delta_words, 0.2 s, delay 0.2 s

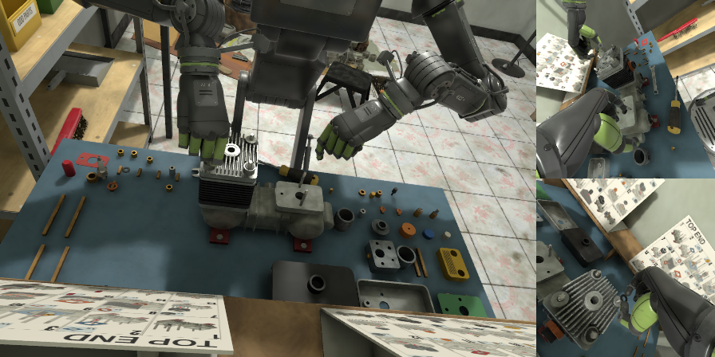R -27 440 423, -6 100 -5, 31 -3 -95, 4, tips 18 33 106, 18 60 108, 6 44 68, -10 41 60, -21 40 54. L 233 480 518, 0 100 1, 95 0 30, 39, tips 15 -10 124, 15 -84 125, 7 -43 74, -10 -40 66, -21 -39 60. Base. Camera 662, 13 74 66, 98 -18 0

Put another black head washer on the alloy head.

R right 1 down 14 tipaway 0 close 3t500501499i500497498m500500500r500500500l501500500 L right 0t500501501i500500500m500500499r500500499l500500500 B500500500
